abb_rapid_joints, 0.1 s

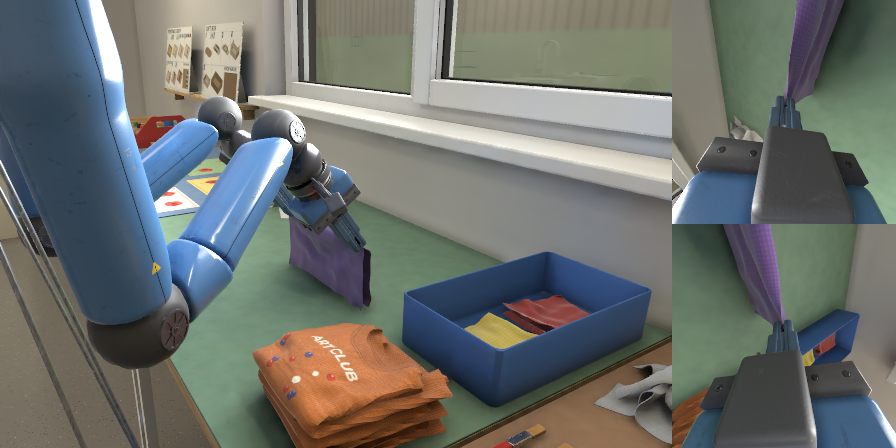R joints -33 4 119 -18 -92 -63, 506 -27 908, 59 0 -81, 81 -1 59, 2. L joints -3 -4 128 -2 -89 -87, 506 198 908, 58 0 -81, -81 0 -58, 3. Torso joints 638. Base. Camera 43 -698 1209, 51 80 -32, 84 -54 0
T_ROB_R: MoveAbsJ [-32.6,4.5,119.3,-18.4,-92.3,-63.0], vmax, fine, tool0;
T_ROB_R: g_MoveTo 2.4;
T_ROB_L: MoveAbsJ [-3.4,-3.5,128.5,-2.0,-89.4,-87.4], vmax, fine, tool0;
T_ROB_L: g_MoveTo 2.9;
Set_torso [638.4];
Set_base [0.0,0.0,0.0];

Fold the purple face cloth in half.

T_ROB_R: MoveAbsJ [-34.2,1.0,119.8,-20.1,-88.6,-60.8], vmax, fine, tool0;
T_ROB_R: g_MoveTo 0.9;
T_ROB_L: MoveAbsJ [-3.4,-7.5,129.1,-1.9,-84.4,-87.2], vmax, fine, tool0;
T_ROB_L: g_MoveTo 5.6;
